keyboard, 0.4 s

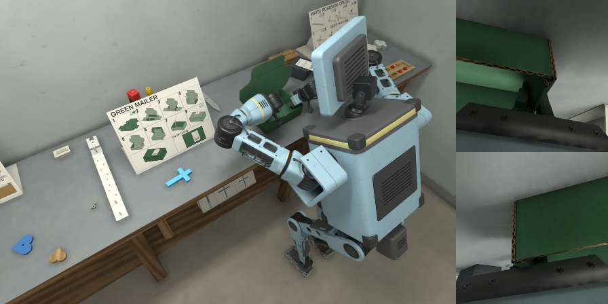R 341 1031 1154, -30 85 43, -82 0 -57, 9. L 149 1020 1024, -26 89 37, -83 -1 -56, 15. Base. Camera 1053, 0 78 62, 100 0 0

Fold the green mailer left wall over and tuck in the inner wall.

R> x4 L> a2 f1 s1 i5 j2 x2
